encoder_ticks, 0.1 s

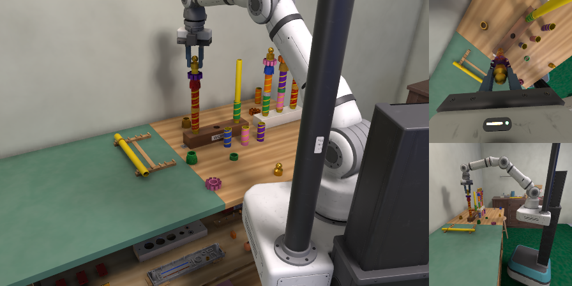R joints -25 43 59 0 77 -134, 670 288 1103, 1 0 -100, -35 -94 0, 30. Torso joints 531. Base. Camera -639 410 1547, 85 -13 -50, -14 -99 1
1759,2542,2720,2043,2925,521,30,531,0,0,2048

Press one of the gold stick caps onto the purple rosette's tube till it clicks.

1759,2541,2727,2043,2919,521,21,531,0,0,2048
